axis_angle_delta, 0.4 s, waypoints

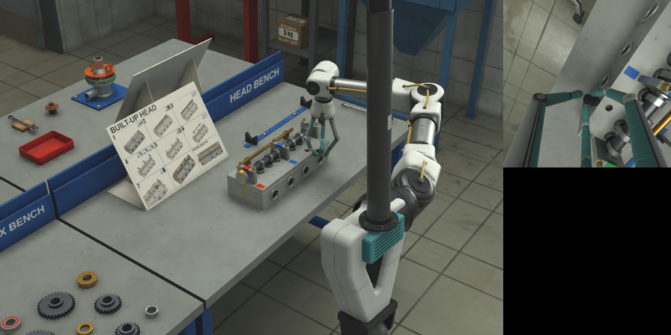R 585 -537 100, 0 0 -100, 99 10 0, 18, tips 0 -16 199, 14 5 199, -14 5 199. Base. Camera -684 1117 1388, 58 -60 -54, -73 -69 -2

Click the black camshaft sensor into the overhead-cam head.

position: 1.7 0.2 0.9; rotation: -0.12 -0.99 0.02 0.2; gripper: 0.5; thumb: 0.0 -0.1 -0.1; index: -1.3 0.4 -0.3; middle: 1.2 0.4 -0.2
base: 0.0 0.0 0.0
